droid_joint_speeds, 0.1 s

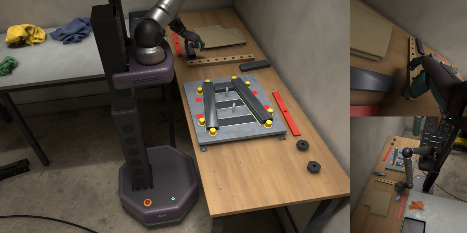R joints -47 66 34 97 90 -72 -28, 327 394 910, 10 -4 -99, 95 -30 11, 65, tips 15 7 124, 24 87 126, 7 87 125, -10 40 66, -21 39 60. Torso joints 829. Base. Camera 48 -1070 1804, 6 71 -70, 99 -14 -6

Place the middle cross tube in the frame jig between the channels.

[-0.17, 0.16, 0.03, -0.34, -0.23, 0.22, -0.47, 0.32, 0.000, 0.000, 0.000, 0.000, 0.000, 0.000, 0.000, 0.000, 0.000, 0.000, 0.000, 0.000, 0.000, 0.000, 0.000, 0.000, 0.000, 0.000, 0.00]
